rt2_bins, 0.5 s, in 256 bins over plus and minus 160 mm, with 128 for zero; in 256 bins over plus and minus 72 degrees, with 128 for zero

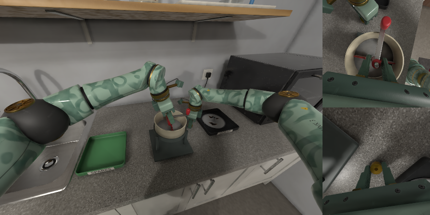R 563 -312 18, 0 1 -100, 79 -61 0, 28. L 490 -154 165, -2 -34 -94, -100 4 1, 27. Base. Head -15 35. Camera 151 -22 480, 79 -20 -58, -25 -97 0

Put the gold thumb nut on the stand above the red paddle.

0 128 128 128 128 128 128 255 128 128 140 128 128 128 162 128 128 128 128 128
